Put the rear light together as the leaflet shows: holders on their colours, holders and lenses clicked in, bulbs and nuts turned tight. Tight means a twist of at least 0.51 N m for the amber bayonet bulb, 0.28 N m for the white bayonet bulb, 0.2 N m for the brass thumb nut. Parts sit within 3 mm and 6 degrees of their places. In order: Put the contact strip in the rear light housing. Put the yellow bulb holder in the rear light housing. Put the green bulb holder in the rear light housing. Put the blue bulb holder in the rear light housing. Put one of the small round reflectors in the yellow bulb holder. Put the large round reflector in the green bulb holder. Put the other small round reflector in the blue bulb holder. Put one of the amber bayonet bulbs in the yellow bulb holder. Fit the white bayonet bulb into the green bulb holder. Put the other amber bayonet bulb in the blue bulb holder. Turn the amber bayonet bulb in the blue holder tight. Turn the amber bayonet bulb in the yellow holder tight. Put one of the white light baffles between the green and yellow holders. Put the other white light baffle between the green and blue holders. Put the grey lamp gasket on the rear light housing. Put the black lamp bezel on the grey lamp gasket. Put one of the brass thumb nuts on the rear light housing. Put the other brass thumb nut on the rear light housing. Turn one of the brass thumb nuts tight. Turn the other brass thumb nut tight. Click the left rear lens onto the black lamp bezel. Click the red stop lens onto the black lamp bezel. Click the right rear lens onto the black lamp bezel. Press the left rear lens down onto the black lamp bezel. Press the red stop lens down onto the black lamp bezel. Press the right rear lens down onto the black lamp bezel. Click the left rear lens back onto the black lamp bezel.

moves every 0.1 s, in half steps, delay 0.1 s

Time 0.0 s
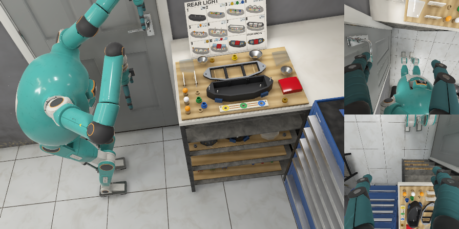C552 R425743475500600500488500599126t500425646i512574647m488574647e410720412 L439719574501600500513500401126t500575645i512426647m488426647e385696535

hold
R500496500 L500502500
R500490500e496488499 L500504500e500496497
R497480500e493478499 Le498490493
R497472500501500499500e493472499 L500502500e498484490
R500470500e492468500 Le498482490
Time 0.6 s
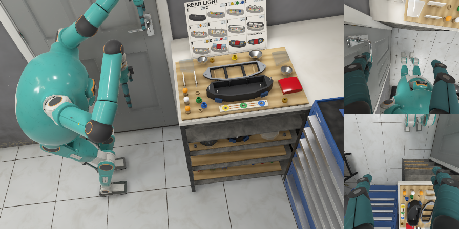C552 R425740475500600500488500599126t500425646i512574647m488574647e409717412 L439719574501600500513500401126t500575645i512426647m488426647e385695534

R500466500e489462500 L503504500e495478490
R497462500499500499500e490460502 Le495478490
R497460500e487458502 Le494474492
R500462500e484460502 L499504501e491474495
R500466500e486464503 L500502500e491476497
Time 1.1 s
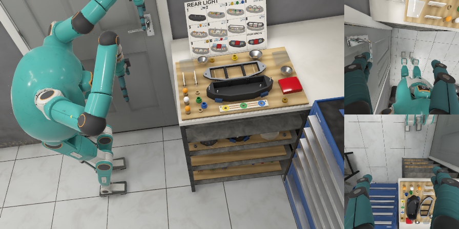C552 R425729475501600499488501599126t500425646i512574647m488574647e406707412 L439719574501600500513500401126t500575645i512426647m488426647e384689531

R501474501e487472505 L500502500e493480502
R503476500e486474503 L499496501e489480500
R503488500500500503500e492486503 L499502499e494488500
R504494501e496492502 L500496500e493494502
R504504501 L500502500
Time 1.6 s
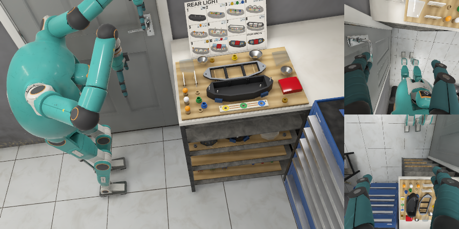C552 R425723475500600500488500599126t500425646i512574647m488574647e403699413 L439719574501600500513500401126t500575645i512426647m488426647e381683531

R503500500500500500500
R499498499
hold
hold
hold
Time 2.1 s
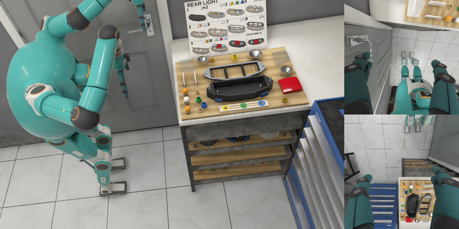C552 R425724475500600500488500599126t500425646i512574647m488574647e403699413 L439719574501600500513500401126t500575645i512426647m488426647e381683531

B500499501
B500498502
B500496503
B501495504
B501494505
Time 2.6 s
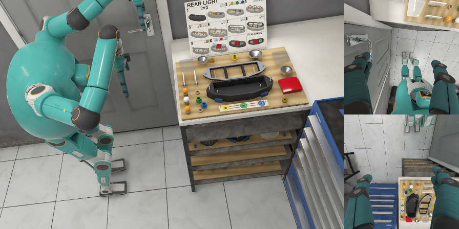C552 R426724474500600500487500599126t500425646i512574647m488574647e403699413 L438719573501600500514500401126t500575645i512426647m488426647e381683531

B501492506
B501491507
B501489508
B501488509
B501487511
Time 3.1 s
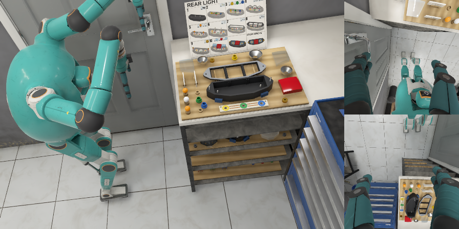C552 R428724472500600499485500599126t500425646i512574647m488574647e407699410 L438719572501600500516500401126t500575645i512426647m488426647e382683528

B502486512
B502484513
B502482514
B502481515
B502481515
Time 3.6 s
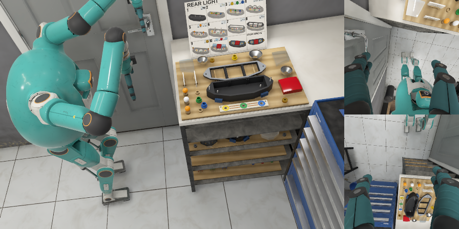C552 R432724469500600499480500598126t500425646i512574647m488574647e414699406 L437719569501600500521500402126t500575645i512426647m488426647e383683522

B502480516
B503478518
B503477519
B503475520
B503475520
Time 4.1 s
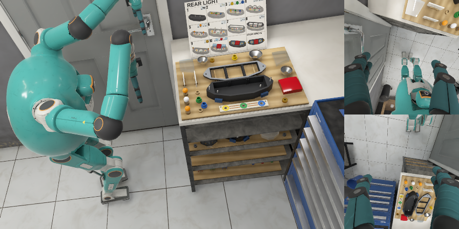C552 R439724465500600499473500596126t500425646i512574647m488574647e424699401 L437719565501600500528500404126t500575645i512426647m488426647e386683515

B503474521
B503472522
B504471523
B504471523
B504470524
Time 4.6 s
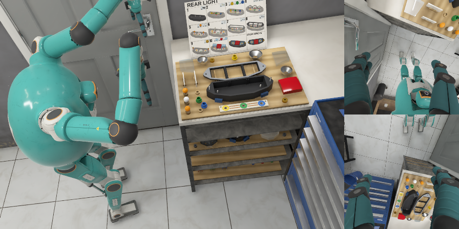C552 R447724460500600499465500594126t500425646i512574647m488574647e437699395 L436719559501600500536500407126t500575645i512426647m488426647e390683506

B504469525
B504468526
B504467527
B504466527
B504465527
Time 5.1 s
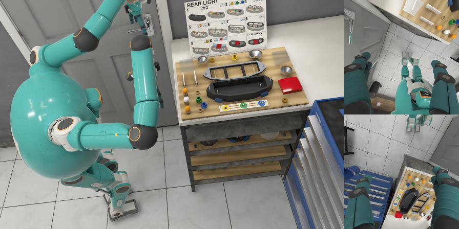C552 R456724455500600499456500590126t500425646i512574647m488574647e454699390 L437719553501600500545500411126t500575645i512426647m488426647e395683495

B504465528
B505465529
B505463530
B505462530
B505462530
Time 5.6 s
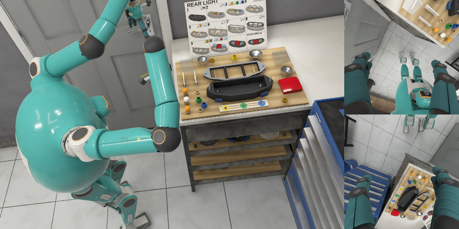C552 R468724452500600499446501584126t500425646i512574647m488574647e472699386 L437719547501600500554500416126t500575645i512426647m488426647e403683484

B505462530
B505462531
B505461532
B505460532
B505460532
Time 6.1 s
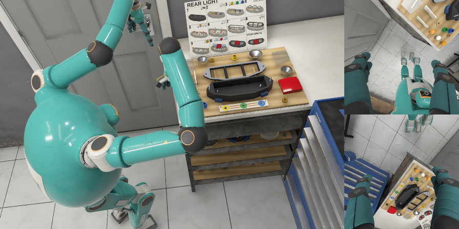C552 R481724449500600499437501577126t500425646i512574647m488574647e493699384 L439719539501600501564500423126t500575645i512426647m488426647e412683474

B505460532
B505460532
B505459532
B506459533
B506459533
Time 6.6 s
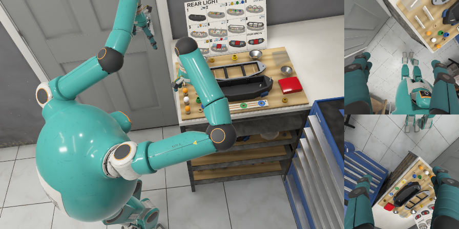C552 R494723447500600499428501569126t500425646i512574647m488574647e514699385 L442719532501600501573500432126t500575645i512426647m488426647e423683463

B505460532
B505460532
B505460533
B505459533
B505459532
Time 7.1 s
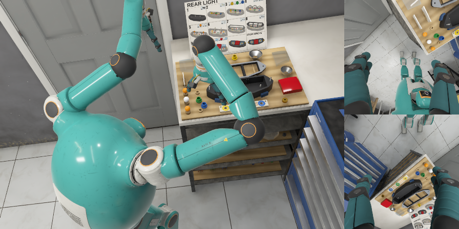C552 R508723447500600499419500559126t500425646i512574647m488574647e536699388 L445719525501600501581500441126t500575645i512426647m488426647e436683455

B506459532
B506460532
B505461532
B505461532
B505461531
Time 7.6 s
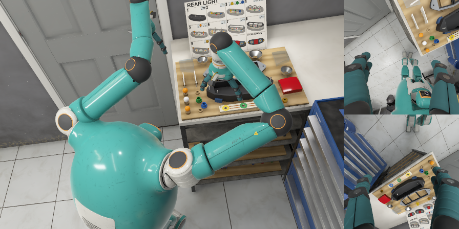C552 R522724449500600499413500549126t500425646i512574647m488574647e556699394 L450719519500600501588500452126t500575645i512426647m488426647e449683448

B505461531
B505462531
B505462531
R499500501 B505463530
B504464529
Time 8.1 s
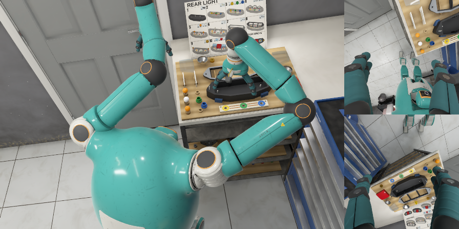C552 R535724453500600499408500538126t500425646i512574647m488574647e575699402 L455719513500600501593500462126t500575645i512426647m488426647e462683443

B504464528
B504464528
B505465528
B505466527
B504468526
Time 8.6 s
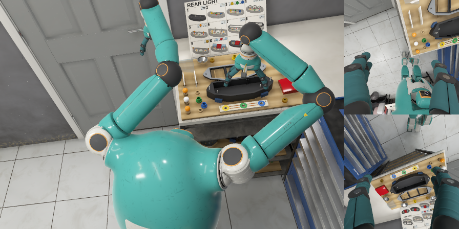C552 R546724457500600500404500528126t500425646i512574647m488574647e592699411 L461719508500600501596500473126t500575645i512426647m488426647e475683439

B504469526
B504469525
B503470524
B503471523
B504471523
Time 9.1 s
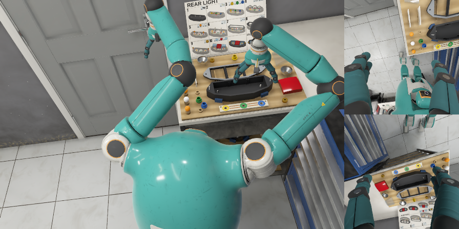C552 R555724462500600500402500519126t500425646i512574647m488574647e606699421 L465719505500600501598500482126t500575645i512426647m488426647e487683437

B504472522
B503474521
B503475520
B503476519
B503477518
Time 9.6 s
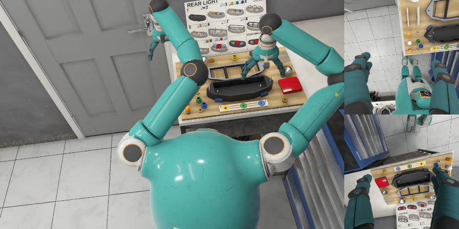C552 R563724467500600500401500511126t500425646i512574647m488574647e617699431 L470719503500600501600500490126t500575645i512426647m488426647e497683437

B502478517
B502480517
B502481516
B502482514
B502483513
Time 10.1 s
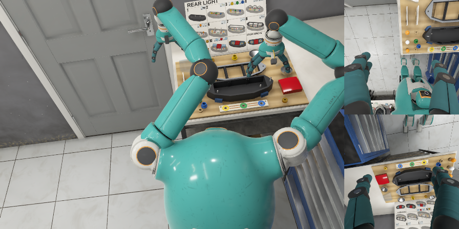C552 R569724472500600500400500504126t500425646i512574647m488574647e625699439 L473719501500600501600500497126t500575645i512426647m488426647e505683437

B502484513
B502486512
B501488510
B501489509
B501489508
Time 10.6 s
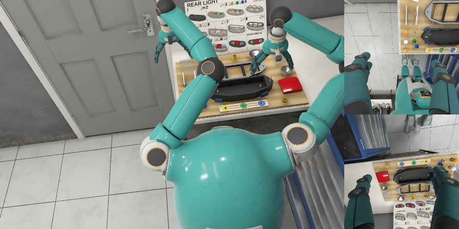C552 R572724475500600500400500500126t500425646i512574647m488574647e630699445 L476719500500600501600500501126t500575645i512426647m488426647e510683437

B501491507
B501493506
B501494505
B500495504
B500496503
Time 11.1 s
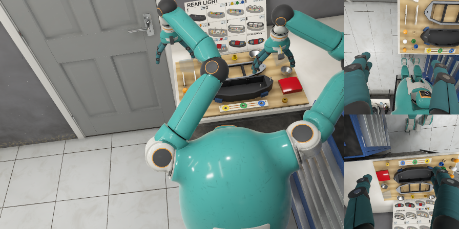C552 R574724477500600500400500497126t500425646i512574647m488574647e633699448 L477719499500600501600500503126t500575645i512426647m488426647e514683438

hold
B501499500
B505495500
B512488500
B519481500
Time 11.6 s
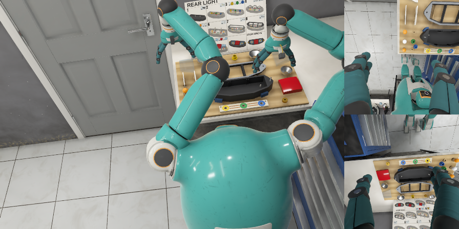C552 R575723478501600500400501497126t500425646i512574647m488574647e634699450 L478719500500600501600500504126t500575645i512426647m488426647e515683439

B524475501
B529470501
B532468500
B532468500
B531469501
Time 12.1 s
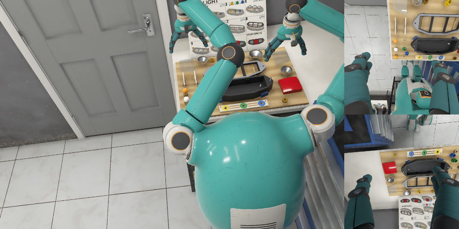C552 R590724494500600500400500497126t500425646i512574647m488574647e648699464 L493719516500600501600500504126t500575645i512426647m488426647e528683453

B528471501
B523476500
B517482500
B511489500
hold
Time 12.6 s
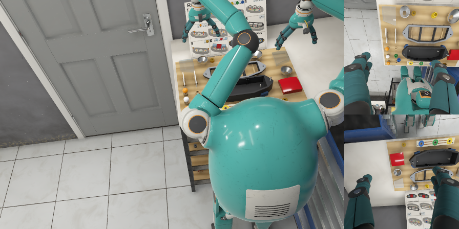C552 R603724508500600499400500497126t500425646i512574647m488574647e662699479 L506719530500600501600500504126t500575645i512426647m488426647e542683468

hold
hold
hold
hold
hold
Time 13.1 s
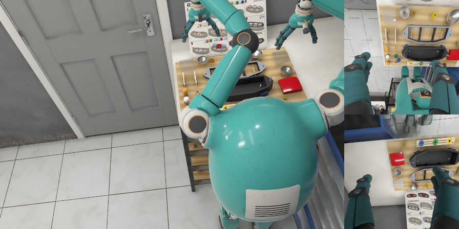C552 R603723508500600500400500497126t500425646i512574647m488574647e662699480 L506719530500600501600500504126t500575645i512426647m488426647e543683468

hold
hold
R493516496500496500500e503498497
R486534495500490500500e504494493
R477550495500484500500e504492493
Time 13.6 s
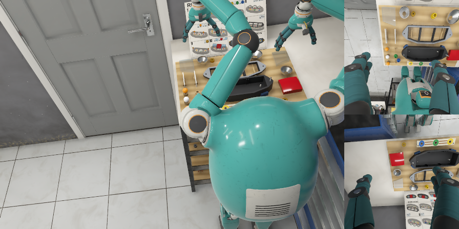C552 R602726507501600499400500494126t500425646i512574647m488574647e663699480 L506719530500600501600500504126t500575645i512426647m488426647e543683469

R470560491501480501500e501500499
R469572490500480500500e498520511
R470566491501480501500
R474554492500484503500
R481542494499488501500
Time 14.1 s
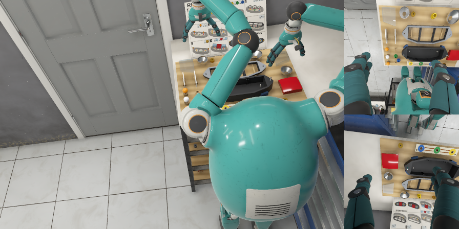C552 R594743505500600500403500477126t500425646i512574647m488574647e662701481 L506719530500600501600500504126t500575645i512426647m488426647e543683468

R491520497
hold
R499500499
hold
R500500500
hold
L497502500499500501500
L494504497497498503500
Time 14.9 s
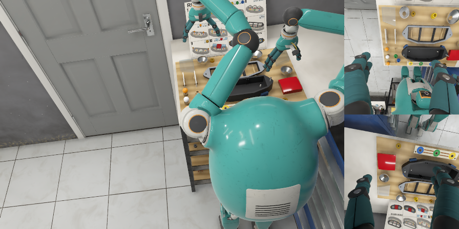C552 R593747505500600500404500473126t500425646i512574647m488574647e662704483 L506719530500600501600500504126t500575645i512426647m488426647e543683469

L490506496495498506500
L489506495495498509500
L484508493493496510500
L481510491492496512500
L478510491491496513500e499504504
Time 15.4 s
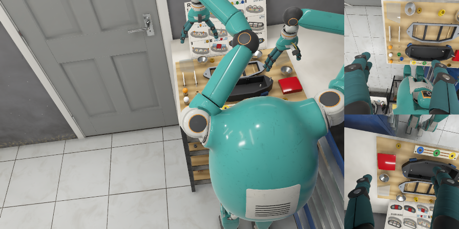C552 R593747505500600500404500473126t500425646i512574647m488574647e662704483 L503720528494600496600507506126t500575645i512426647m488426647e543685470

L476510491489496515500e497504506
L473510488489494517500e500508506
L470510485487494520500e500512508
L468506484485494522500e500514508
L466508484484494523500e499514510
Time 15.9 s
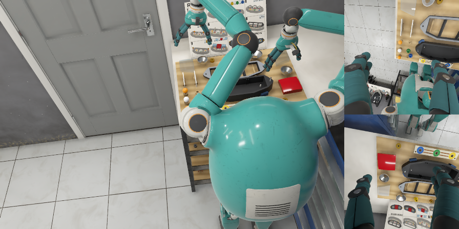C552 R593747505500600500404500473126t500425646i512574647m488574647e662704483 L496723525479597485597522509126t500575645i512426647m488426647e543687471

L464504486484494526500e499514510
L463502484483494527500e500520511
L461500483480494530500e500522511
L460494484480496533500e500522511
L461490486481496535500e499520513
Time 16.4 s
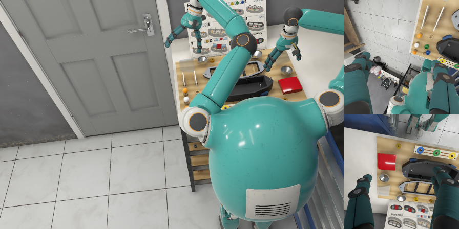C552 R593747505500600500404500473126t500425646i512574647m488574647e662704483 L485724520458585468588547509126t500575645i512426647m488426647e543692474

L461486486480496536500e500522511
L461482489479496538500e500524508
L464476491479498540500e500526511
L467468494479498543500e499528513
L470466500476500543500e498532514
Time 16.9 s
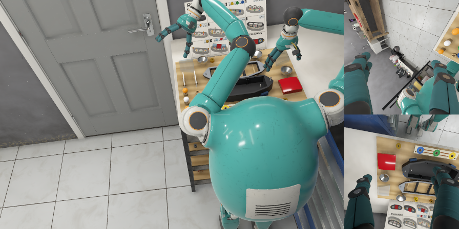C552 R593747505500600500404500473126t500425646i512574647m488574647e662704483 L474718516434558452566575500126t500575645i512426647m488426647e543698477

L475462504476502546500e499528513
L480458509475504548500e500526508
L486456515475504548500e499532510
L492454520473506549500e498536511
L501454525472506550500e499538510
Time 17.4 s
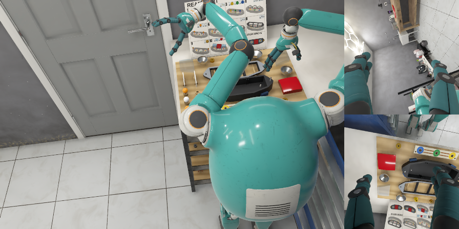C552 R593747505500600500404500473126t500425646i512574647m488574647e662704483 L467706518418514445529594480126t500575645i512426647m488426647e542706480

L507456528469506551500e498538511
L511464532466504551500e496544513
L515466533463502551500e495546511
L519474532459496552500e492552512
L521480525455488554500e489556512
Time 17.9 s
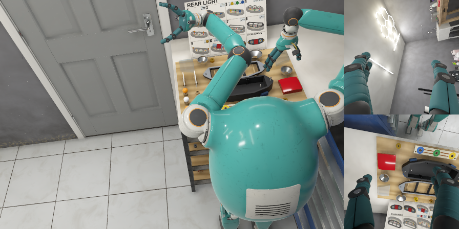C552 R593747505500600500404500473126t500425646i512574647m488574647e662704483 L469694526422459453483586452126t500575645i512426647m488426647e541717484

L520486519452480560500e485562510
L524486509454472567500e482566511
L530480498459468576500
L541468489466472586500
L550456481473486590500
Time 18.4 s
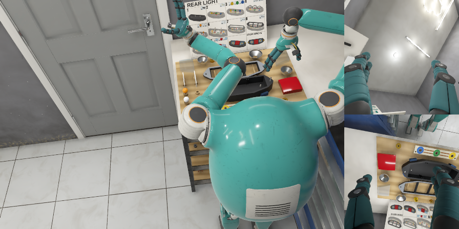C552 R593747505500600500404500473126t500425646i512574647m488574647e662705483 L477687530472409471460539417126t500575645i512426647m488426647e536733487

L553456478477504586500
L549460477476518579500e459538511
L542466479471526566500e459534511
L535474478468530555500e459524511
L526480478466530548500e459518514
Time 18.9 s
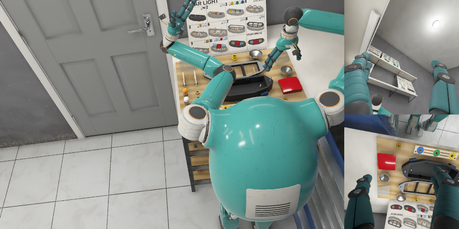C552 R593747505500600500404500473126t500425646i512574647m488574647e662704483 L492676525545411491446481418126t500575645i512426647m488426647e527745489

L522482477463530542500e457514514
L519488480457528537500e458514513
L518490478456528533500e458512510
L516494480456526530500e456512509
L515496478453524527500e454510509
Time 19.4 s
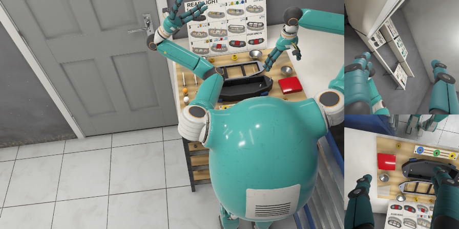C552 R593747505500600500404500473126t500425646i512574647m488574647e662704483 L499672519575434504444434450126t500575645i512426647m488426647e516749493

L513500480450522524500e455510507
L512504481447522522500e453510506
L511506483447522519500e452508504
L509506481447520519500e451506506
L512508481444516519500e449504505
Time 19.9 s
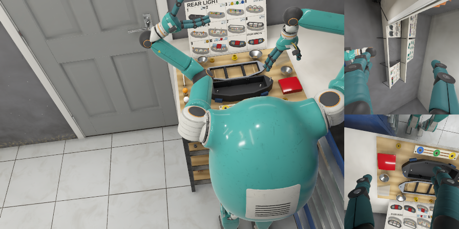C552 R593747505500600500404500473126t500425646i512574647m488574647e662704483 L503673514589456512456410500126t500575645i512426647m488426647e503752494

L514510483444514519500e449504502
L518512481443514520500e446500499
L525514482440512523500e443498499
L536516485440508529500e439490501
L553518487449506537500e439478501
